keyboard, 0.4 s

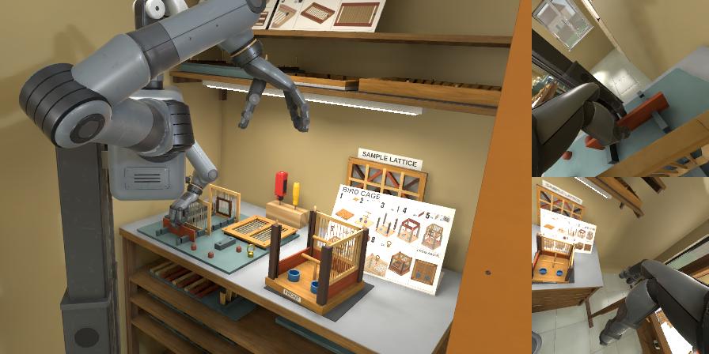R 21 147 876, 0 100 0, 98 0 21, 96, tips 17 -13 122, 29 106 123, 6 107 125, -18 107 121. L -311 693 1588, -3 100 -4, 61 6 79, 17, tips 17 -30 124, 25 -63 125, 6 -64 124, -13 -40 67. Camera 1588, 2 29 96, 100 -6 0

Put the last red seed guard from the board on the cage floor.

L> x3 thumb 0 -3 0 index 0 3 0 middle 0 2 0
